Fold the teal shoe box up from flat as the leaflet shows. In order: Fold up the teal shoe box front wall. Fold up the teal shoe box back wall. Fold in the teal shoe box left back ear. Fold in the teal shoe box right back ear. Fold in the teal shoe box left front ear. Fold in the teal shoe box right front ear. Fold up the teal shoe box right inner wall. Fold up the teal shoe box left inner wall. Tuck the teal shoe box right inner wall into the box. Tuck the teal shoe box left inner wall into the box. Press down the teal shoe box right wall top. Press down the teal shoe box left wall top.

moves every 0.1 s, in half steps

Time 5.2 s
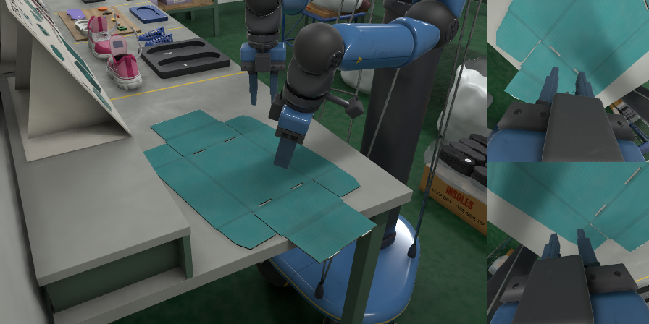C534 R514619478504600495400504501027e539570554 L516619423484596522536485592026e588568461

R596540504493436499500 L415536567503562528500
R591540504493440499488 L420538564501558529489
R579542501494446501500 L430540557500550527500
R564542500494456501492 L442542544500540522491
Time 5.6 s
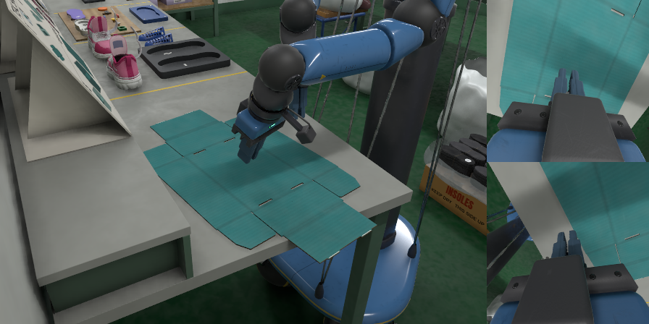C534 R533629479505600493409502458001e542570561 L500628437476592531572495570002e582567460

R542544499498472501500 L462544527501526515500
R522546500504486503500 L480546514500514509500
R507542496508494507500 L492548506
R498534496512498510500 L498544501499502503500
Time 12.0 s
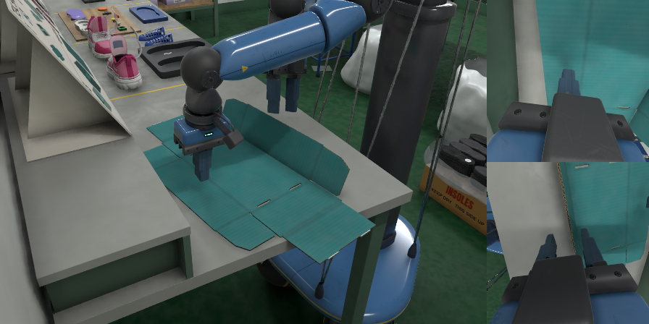C534 R521620469498594465424476439046e543570567 L479634428494599508586501551000e554552452

R489530492
R481546489500498500481
R479548488
R484538490500498500460
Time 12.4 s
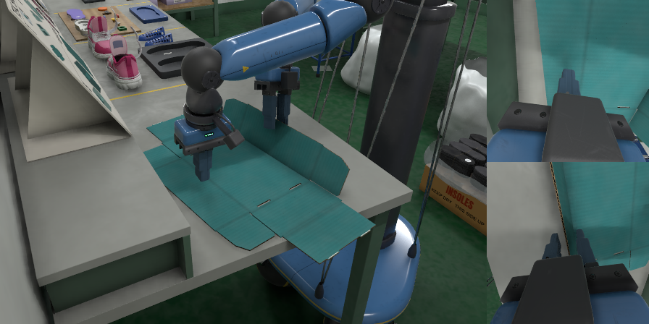C534 R518629467499594466425476439023e543570564 L479634428494599508586501551000e554552452

R494520496500498500470
L500498500
hold
R508500507
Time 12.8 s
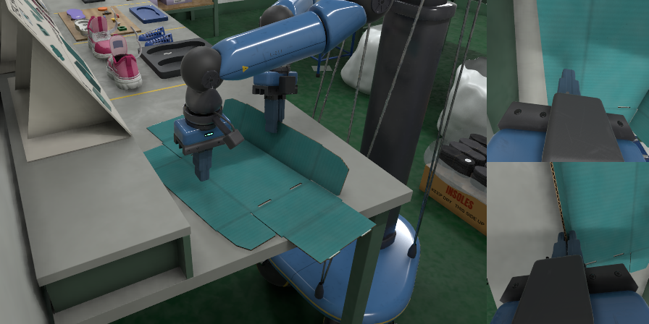C534 R517630466498594465425476438007e542570563 L479634428494599508586501551000e553552452

R525498519500502500500
R539498530
R544498534
R545498533
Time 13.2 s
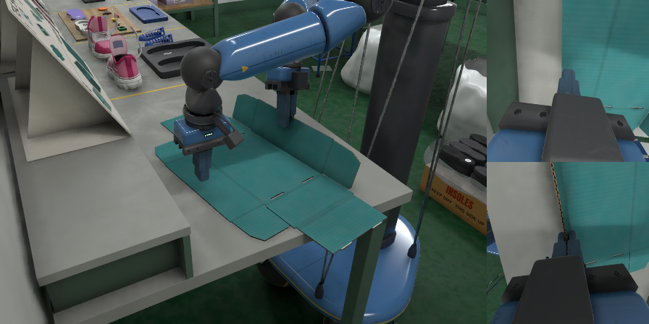C534 R525630473498594465425475439006e544570570 L479634428494599508586501551000e553552452

R545500532500502500500
R536500527500502500524
R519500515
hold
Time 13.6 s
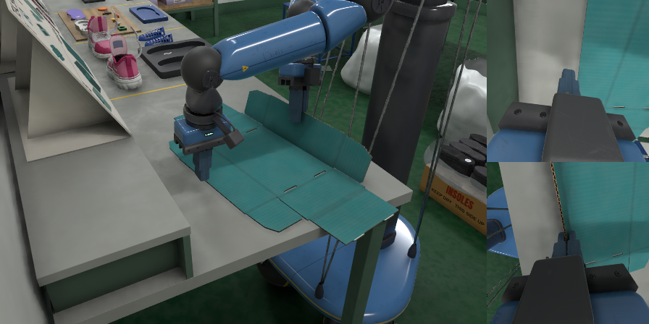C534 R531630477497594465424475440006e544569577 L479634428494599508586501551000e553552452

hold
hold
hold
R502500499
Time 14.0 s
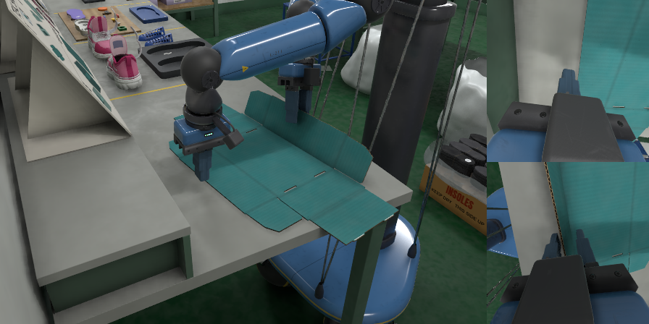C534 R531630477497594465424475440030e544569577 L479634428494599508586501551000e553552452

hold
R504486503
R512452510
R513436509500500496488
